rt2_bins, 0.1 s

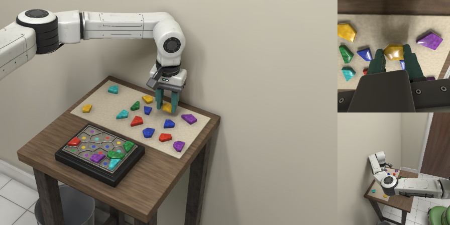R 767 -401 43, 1 -1 -100, -20 -98 1, 35. Base. Camera -245 -476 836, 78 5 -63, 10 -99 4

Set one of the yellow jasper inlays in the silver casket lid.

0 123 135 131 128 128 99 177 128 128 128
